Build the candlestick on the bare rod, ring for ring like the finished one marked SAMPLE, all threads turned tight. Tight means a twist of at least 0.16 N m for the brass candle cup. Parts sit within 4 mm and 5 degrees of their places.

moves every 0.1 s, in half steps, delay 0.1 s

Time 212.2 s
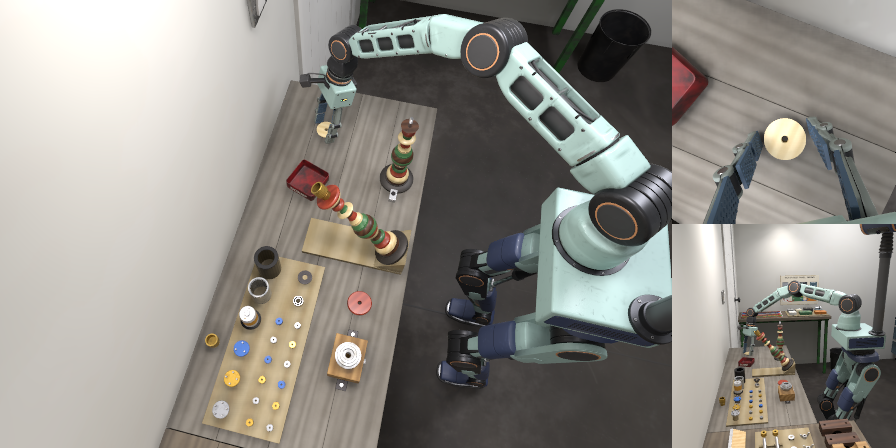C565 R490768444481598492460500592064e567658405

R500500500
hold
hold
hold
R500498500
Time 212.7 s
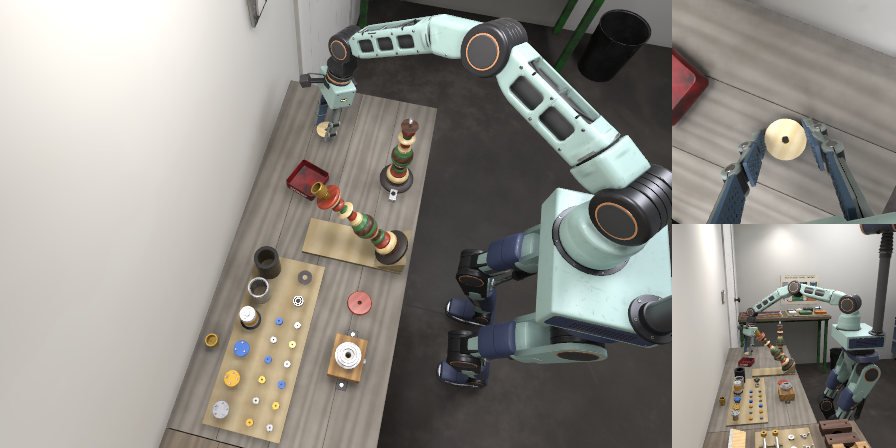C565 R490767444480598492460500592051e567658405

R503486498
R508468494
R517442486
R528424478
R535412470
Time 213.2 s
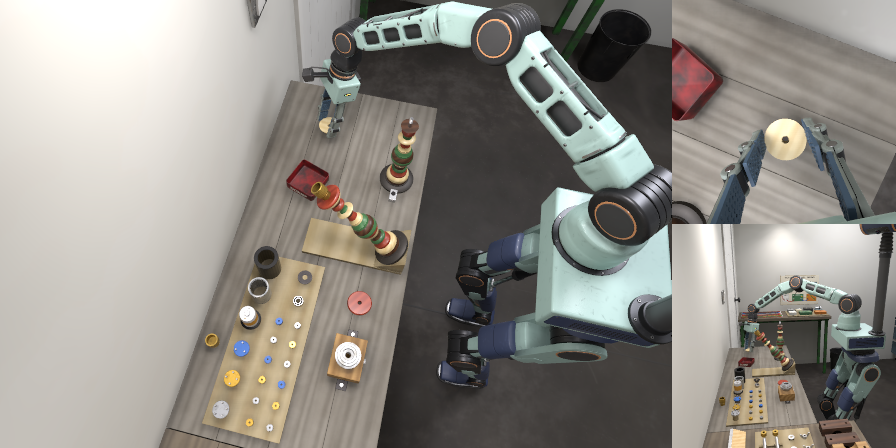C565 R492758442480598492460499592051e569650404

R540410466
R543414464
R544414462
R544414462
R544412462
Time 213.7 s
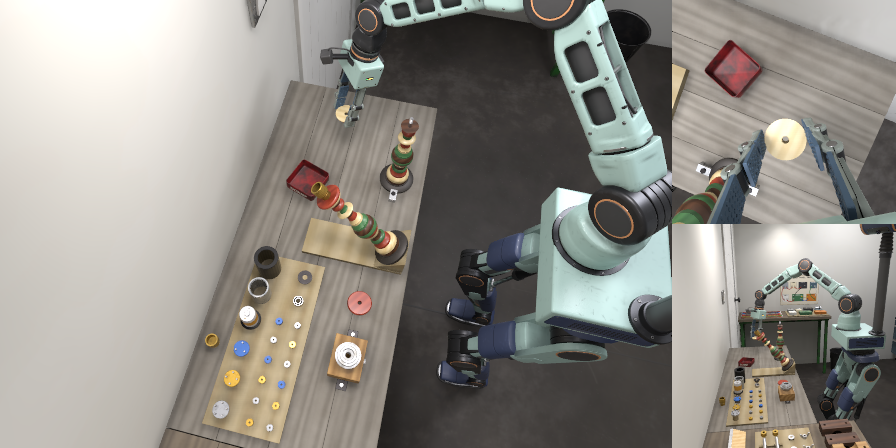C565 R502737433480598493460499592051e581625398

R543414464
R544414462
R546414461
R546414458
R549420459
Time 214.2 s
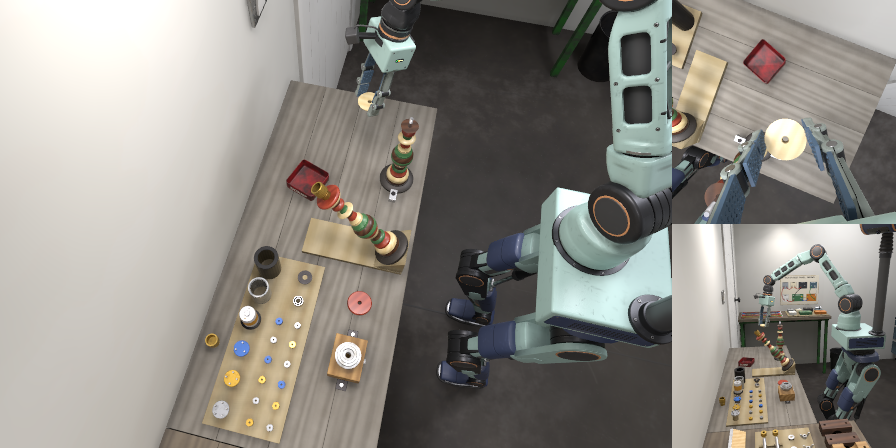C565 R516711422480598493460499592051e594605385

R552424456
R560442450
R563464445
R556494451
R544520462
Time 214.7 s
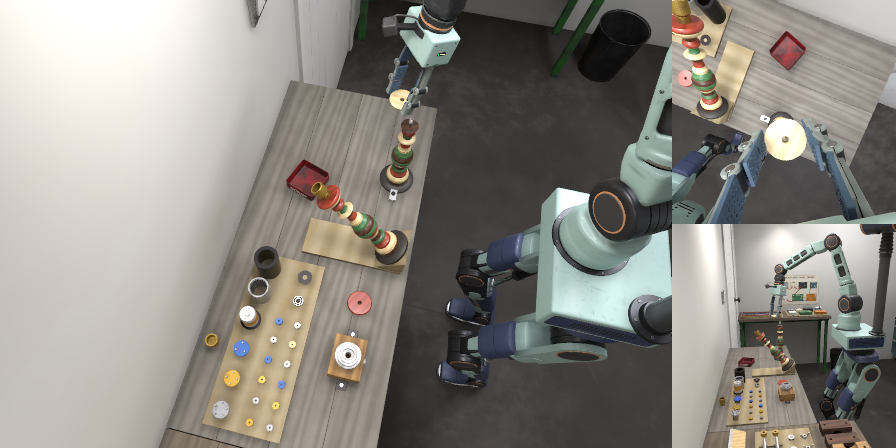C565 R532696409480598493460499592051e608591366

R525530480
R508524494
R500520500
R500516500
R500510500
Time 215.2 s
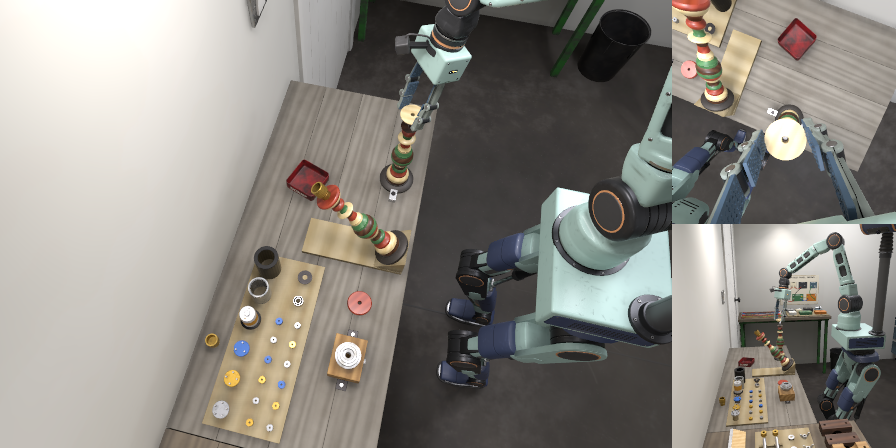C565 R537702405481598492460500592051e610590363

hold
hold
hold
R500510500
R500522500
R500528500e500508520
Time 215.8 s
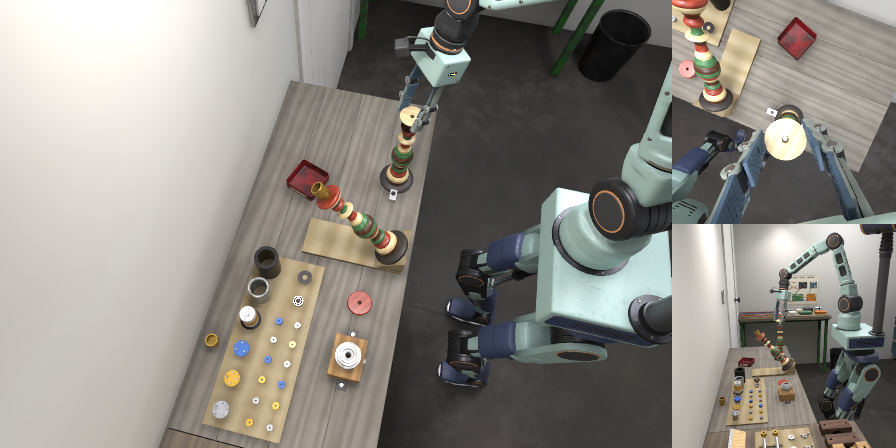C565 R537703405481598492460500592051e609590364

R500526500500500500515
R500514500
hold
R500500500
hold
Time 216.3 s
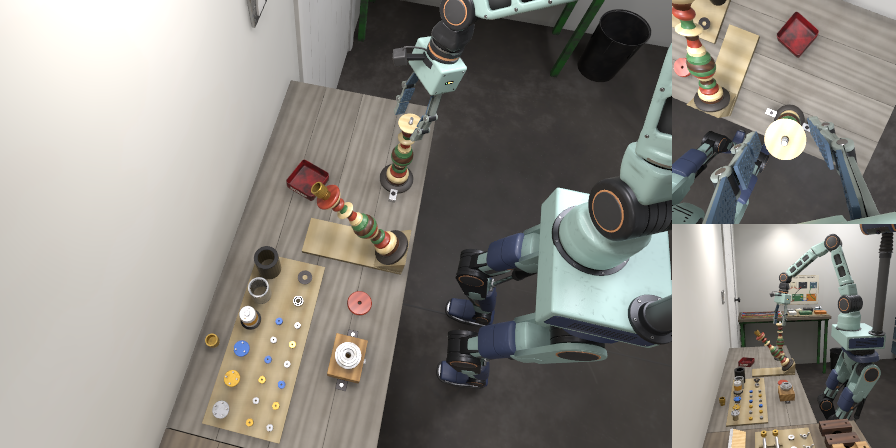C565 R537709405481598492460500592067e609592368

hold
hold
R487498490
R473496478
R460498455
R455500433500500500506
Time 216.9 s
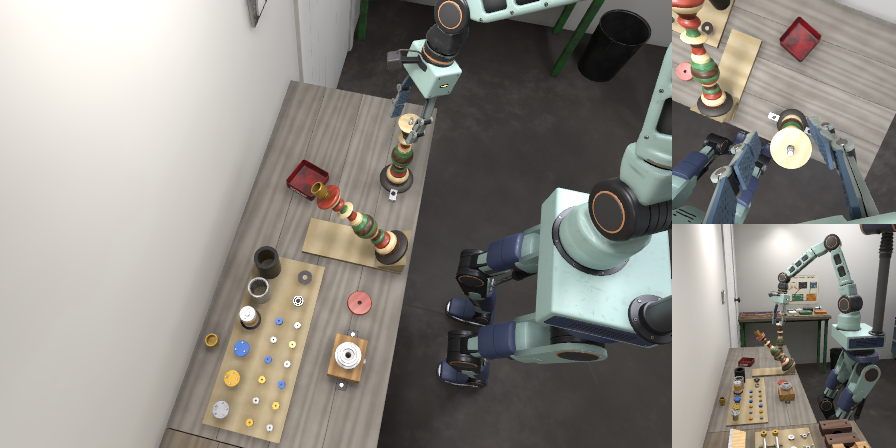C565 R533709402481598492460500592067e608592367

R462506413502500499500
R472510403502500496505
R481514398502500496500
R485518400502500496500
R492520399502500493500
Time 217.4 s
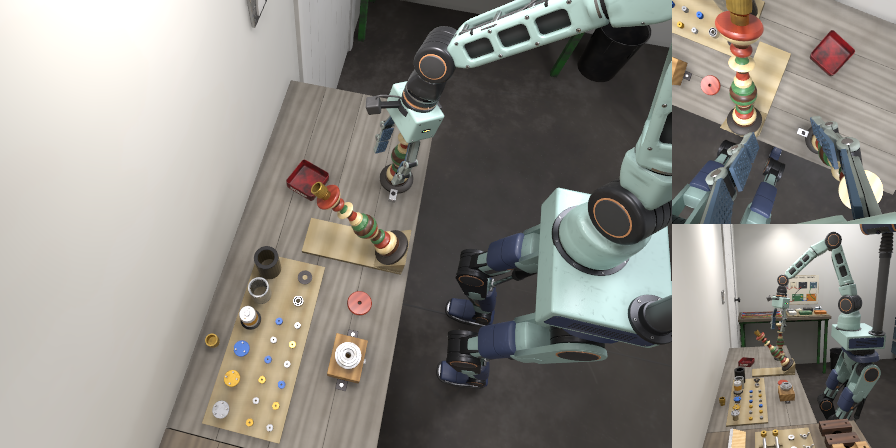C565 R525711377483598493460499592074e603590359

R495520400502500493500
R498524400502500493500
R497528403502500493500
R496536404502500493500
R492542407502500493500
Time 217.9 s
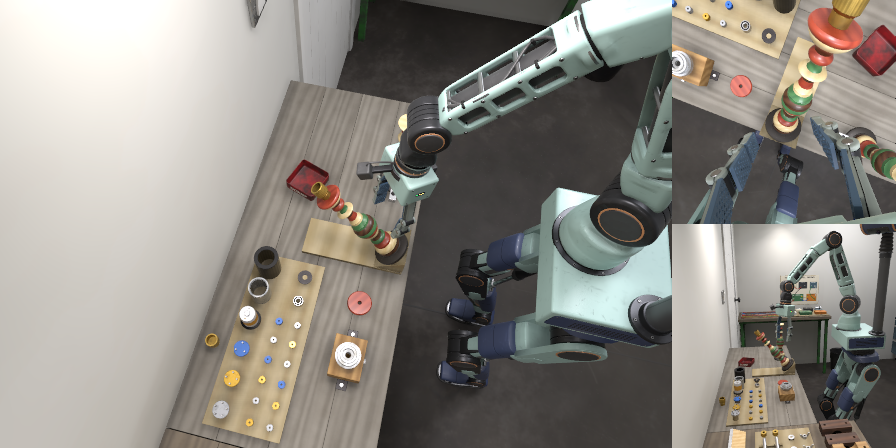C565 R523718349490599497460499592074e597590352

R489550412502500493500
R484560418502500493500
R477570432501500494500
R471578444501500494500
R468586456501500494500
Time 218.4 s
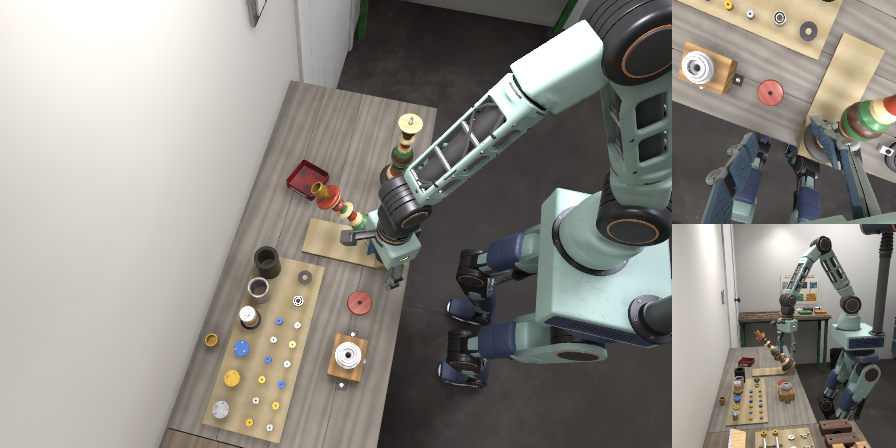C565 R519735327497600499460500592074e578597348

R466588466
R469588476500500500500e425564485
R476584486e436560487
R485566494
R493542498
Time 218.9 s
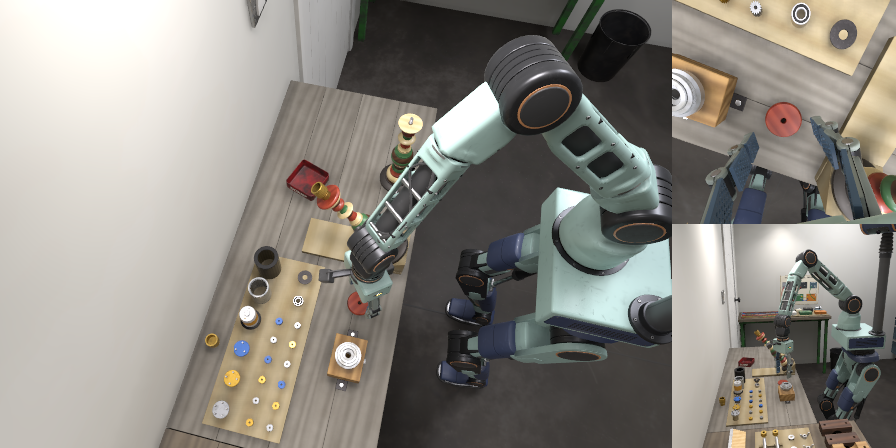C565 R511759319500600500460500592074e555614343

R497518500
hold
hold
hold
R501510502
R501520502
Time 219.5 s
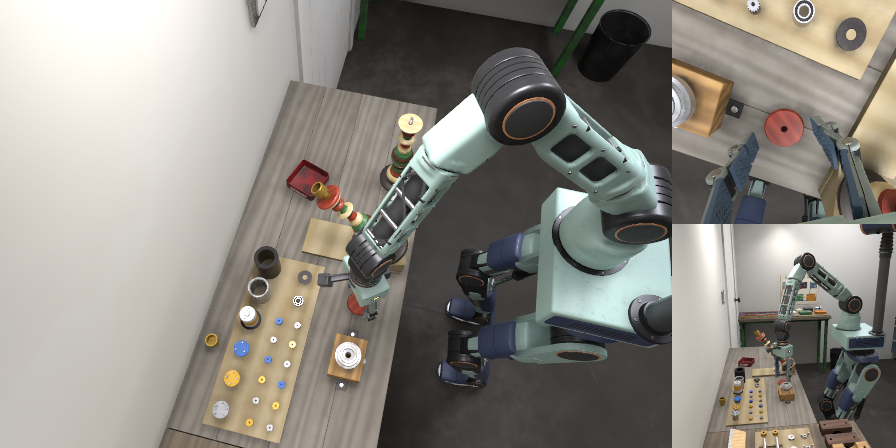C565 R510762319499600499460500592074e552618342

R500526500
R499522498500500500493
R500516500
hold
R500502500
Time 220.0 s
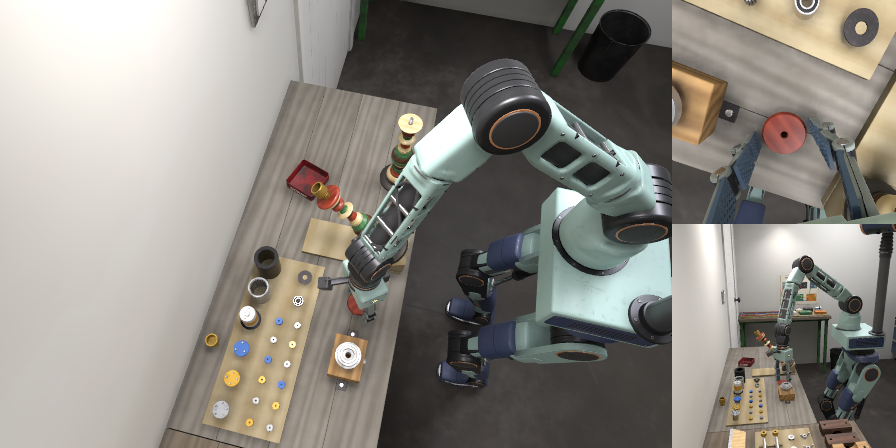C565 R511768319499600499460500592068e549622341

R500500500500500500479
hold
R500500500
hold
hold
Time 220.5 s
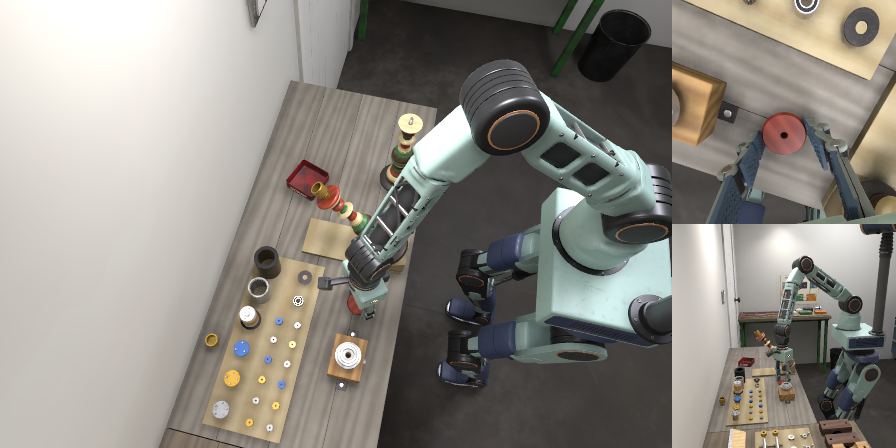C565 R511768319499600499460500592057e548622341

hold
R500498500
R504484502
R510466503
R523444510
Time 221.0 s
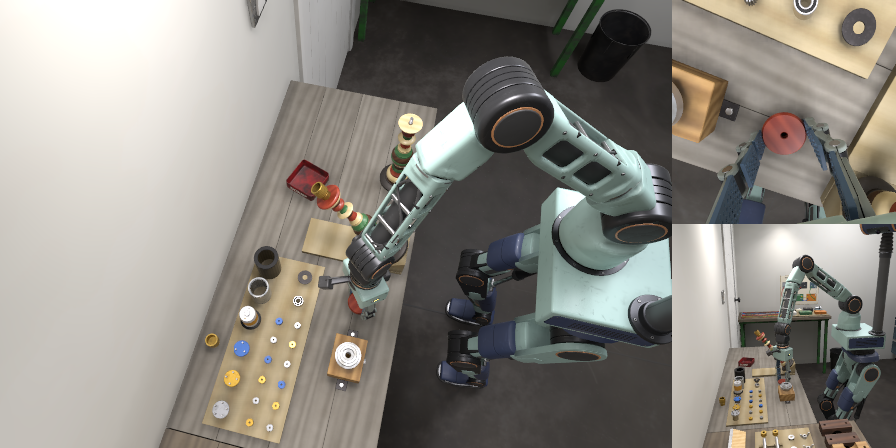C565 R511766320499600500460500592056e549621341

R538426519
R549418530
R554420536
R553422545
R551422552
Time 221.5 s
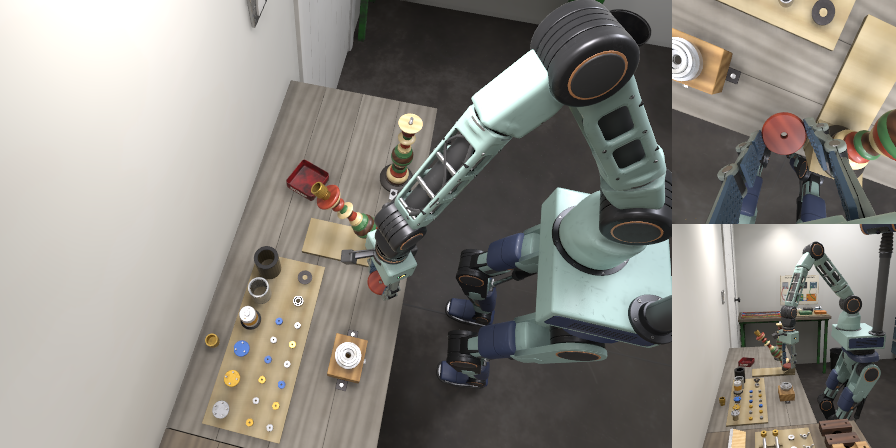C565 R521748326498600499460500592056e566604346

R543424558
R534424562
R526424569
R523426574
R515430577
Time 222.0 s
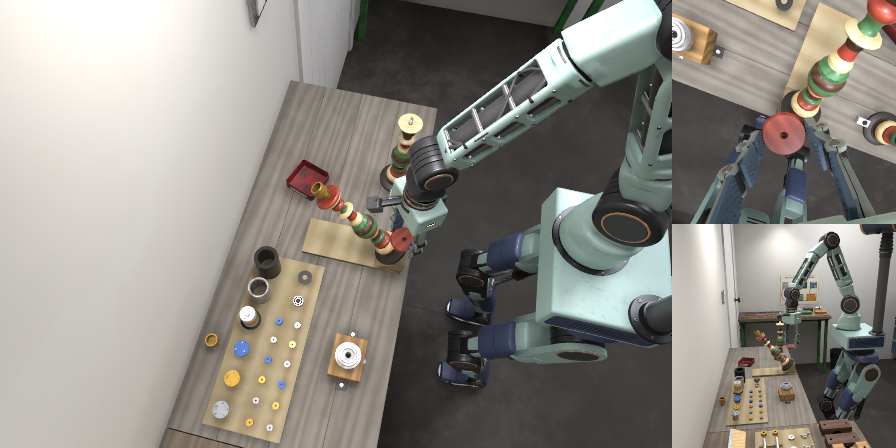C565 R532726342499600500460500592056e591591350

R509432579
R506434582
R504436586
R501440588
R502444590
